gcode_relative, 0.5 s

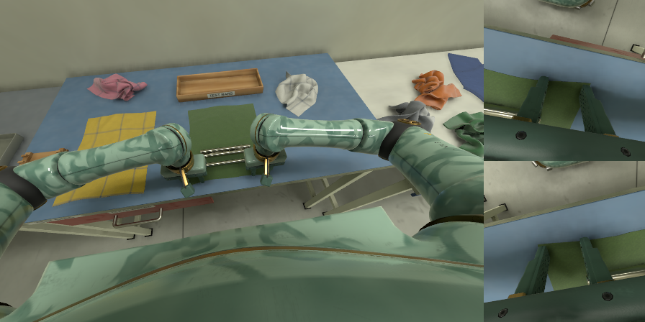R 339 -106 873, 1 0 -100, -1 100 0, 40. L 340 114 873, 0 0 -100, 1 100 0, 40. Base. Camera 125 -10 1365, 47 -7 -88, -15 -99 0

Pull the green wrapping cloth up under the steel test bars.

T1 G91 G1 X0.0 Y4.7 Z-0.2 A-0.1 B-0.1 C0.0 S25.0
T2 G91 G1 X0.4 Y-4.6 Z0.0 A0.0 B-0.1 C-0.1 S25.5
